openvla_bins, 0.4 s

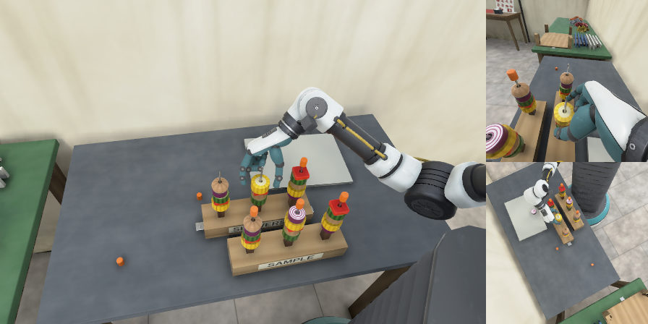R 42 48 772, -6 95 32, -100 -8 2, 43, tips 15 7 125, 15 86 126, 6 44 70, -10 42 62, -21 39 56. Base. Camera 791, 4 -65 -76

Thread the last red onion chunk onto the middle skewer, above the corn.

132 108 126 128 128 128 103 128 132 128 128 124 128 128 127 130 128 127 131 129 128 130 128 128 128
